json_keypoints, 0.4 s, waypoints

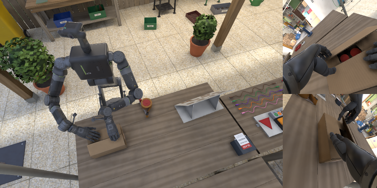R 482 -104 92, 2 5 -100, 30 95 6, 30, tips 55 104 74, 27 143 97, 4 154 102, -17 144 99, -40 122 87. L 538 107 154, 9 2 -100, -97 -22 -9, 48, tips 15 -16 125, 21 -78 126, 4 -80 126, -13 -77 121, -28 -80 109. Base. Camera 905 351 1281, -54 1 -84, 10 99 -5
{"right": {"points": [479.5, -110.1, 211.7, 474.9, -127.7, 90.5, 489.6, -80.2, 93.3], "thumb": [55.3, 103.6, 74.0], "index": [27.1, 143.2, 97.2], "middle": [3.9, 153.6, 101.9], "ring": [-16.9, 143.7, 99.4], "little": [-39.9, 121.9, 86.7]}, "left": {"points": [527.2, 105.3, 273.6, 505.2, 100.1, 151.0, 571.2, 114.8, 157.3], "thumb": [15.0, -16.2, 124.5], "index": [21.1, -78.3, 125.8], "middle": [3.8, -80.0, 125.6], "ring": [-12.6, -77.4, 121.3], "little": [-27.6, -79.7, 109.4]}, "base": [0.0, 0.0, 0.000]}

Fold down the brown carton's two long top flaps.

{"right": {"points": [480.4, -110.4, 207.9, 474.7, -128.5, 87.1, 488.7, -84.1, 88.8], "thumb": [54.9, 104.0, 74.1], "index": [27.1, 143.3, 97.1], "middle": [2.5, 146.6, 109.3], "ring": [-17.9, 145.7, 96.8], "little": [-40.1, 123.5, 84.1]}, "left": {"points": [525.8, 103.9, 238.4, 495.5, 96.8, 118.3, 556.9, 110.6, 118.5], "thumb": [15.0, -16.4, 124.5], "index": [21.1, -74.2, 125.4], "middle": [3.8, -74.1, 124.6], "ring": [-12.6, -77.6, 121.5], "little": [-26.8, -79.6, 109.4]}, "base": [-0.1, -0.1, 0.000]}
